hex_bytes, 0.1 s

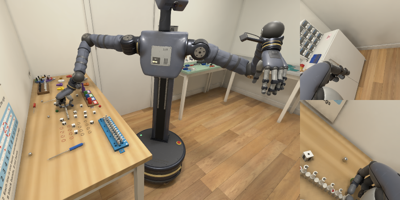R -544 507 825, -6 100 -4, -84 -7 -54, 0, tips 18 36 106, 19 54 108, 6 44 66, -10 40 59, -21 40 53. L 448 210 547, 0 100 0, 25 0 97, 96, tips 15 12 123, 21 -106 124, 4 -106 125, -13 -107 122, -28 -104 102. Base. Camera 530, 1 47 89, 100 -3 0

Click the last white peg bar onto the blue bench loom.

8008027E4800800800FFF800800800800800800800800800800800800800800800800800800800800800000800800800800800800800800800800800800800800800800800800
